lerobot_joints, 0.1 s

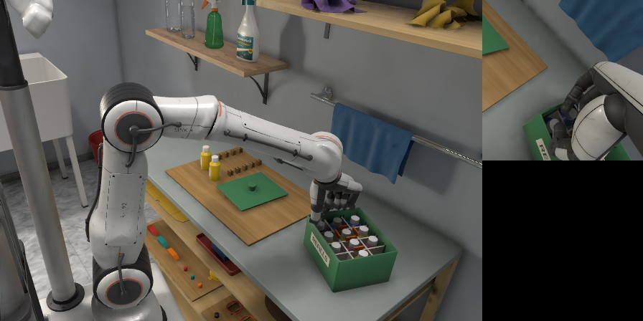R joints 11 2 112 19 47 -67, 604 -8 113, -2 -1 -100, 91 41 -2, 10, tips 25 44 155, 25 88 157, 9 64 90, -15 61 80, -31 59 72. Torso joints 343. Base. Camera -40 -658 787, 44 75 -50, 88 -48 4
{"j1.pos": 10.6, "j2.pos": 2.1, "j3.pos": 111.6, "j4.pos": 19.2, "j5.pos": 46.8, "j6.pos": -66.7, "grip.pos": 7, "thumb_x.pos": 25.0, "thumb_y.pos": 44.4, "thumb_z.pos": 154.8, "index_x.pos": 25.0, "index_y.pos": 87.8, "index_z.pos": 157.3, "middle_x.pos": 9.2, "middle_y.pos": 63.9, "middle_z.pos": 90.4, "ring_x.pos": -14.6, "ring_y.pos": 60.6, "ring_z.pos": 79.8, "little_x.pos": -31.4, "little_y.pos": 59.2, "little_z.pos": 72.4, "t1.pos": 343.3, "forward.pos": 0.0, "left.pos": 0.0, "turn_left.pos": 0.0}

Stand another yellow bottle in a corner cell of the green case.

{"j1.pos": 10.0, "j2.pos": 0.6, "j3.pos": 109.3, "j4.pos": 15.8, "j5.pos": 50.6, "j6.pos": -64.8, "grip.pos": 15, "thumb_x.pos": 24.1, "thumb_y.pos": 36.9, "thumb_z.pos": 154.8, "index_x.pos": 24.1, "index_y.pos": 95.8, "index_z.pos": 156.3, "middle_x.pos": 9.2, "middle_y.pos": 60.9, "middle_z.pos": 101.4, "ring_x.pos": -14.6, "ring_y.pos": 59.6, "ring_z.pos": 86.8, "little_x.pos": -30.4, "little_y.pos": 57.1, "little_z.pos": 77.4, "t1.pos": 343.2, "forward.pos": 0.1, "left.pos": -0.2, "turn_left.pos": 0.0}
